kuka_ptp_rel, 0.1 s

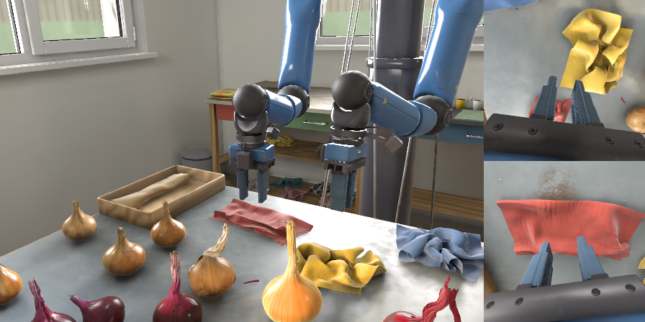R joints -14 17 91 0 -107 4, 521 -108 67, 0 0 -100, -18 98 0, 38. L joints -13 14 100 -2 -107 -77, 526 116 102, 12 0 -99, 99 0 12, 25. Torso joints 656. Base. Camera 1262 435 452, -75 -58 -31, -60 80 -3

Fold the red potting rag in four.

R: PTP_REL {A1 -0.55, A2 -0.08, A3 0.11, A4 -0.03, A5 -0.01, A6 2.57}
L: PTP_REL {A1 0.44, A2 -0.53, A3 0.68, A4 0.01, A5 0.11, A6 -0.45}
